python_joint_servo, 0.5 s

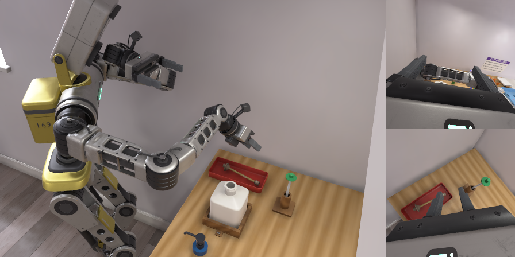R joints 85 35 -85 90 -129 66 26, 627 -141 210, 67 5 -74, 45 -82 36, 38. L joints 79 -10 -51 128 13 -103 -127, 343 -126 502, 79 -60 -7, -60 -80 3, 110. Torso joints 424. Base. Camera 305 -1057 1020, 9 79 -61, 99 -12 0
right.servo_j([1.477, 0.607, -1.485, 1.570, -2.257, 1.154, 0.449])
right.gripper.move(0.038)
left.servo_j([1.372, -0.178, -0.897, 2.238, 0.222, -1.800, -2.213])
left.gripper.move(0.110)
torso.move(0.424)
base.move(0.000, 0.000, 0.000)

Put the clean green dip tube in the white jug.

right.servo_j([1.421, 0.628, -1.400, 1.368, -2.262, 1.067, 0.607])
left.servo_j([1.371, -0.177, -0.897, 2.239, 0.222, -1.800, -2.213])
